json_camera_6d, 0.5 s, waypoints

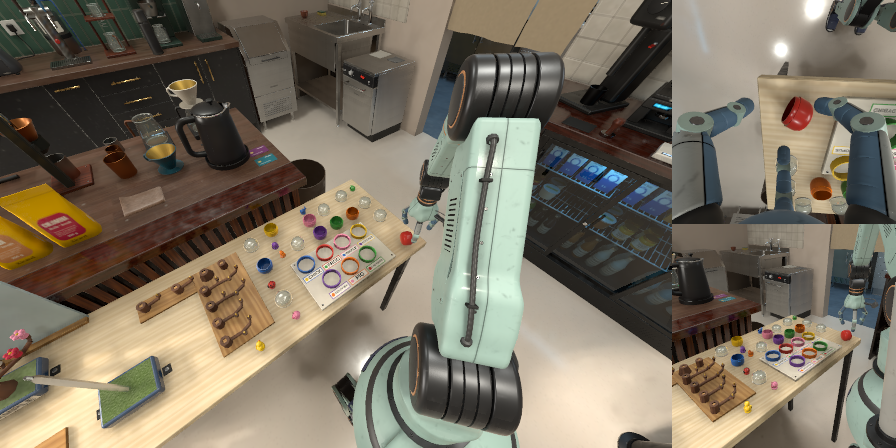R 288 18 843, 6 62 79, -99 15 -5, 77, tips 0 -46 147, 41 23 147, -41 23 147. Base. Camera 754, 0 -62 -78
{"arm": {"position": [0.288, 0.018, 0.843], "rotation": [0.147, 0.773, -0.618, -0.987, 0.152, -0.045], "gripper": 0.077, "thumb": [0.000, -0.046, 0.147], "index": [0.041, 0.023, 0.147], "middle": [-0.041, 0.023, 0.147]}, "base": [0.000, 0.000, 0.000]}

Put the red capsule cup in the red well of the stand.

{"arm": {"position": [0.309, 0.021, 0.852], "rotation": [0.162, 0.767, -0.621, -0.919, -0.112, -0.378], "gripper": 0.077, "thumb": [0.000, -0.046, 0.147], "index": [0.041, 0.023, 0.147], "middle": [-0.041, 0.023, 0.147]}, "base": [0.000, 0.000, 0.000]}
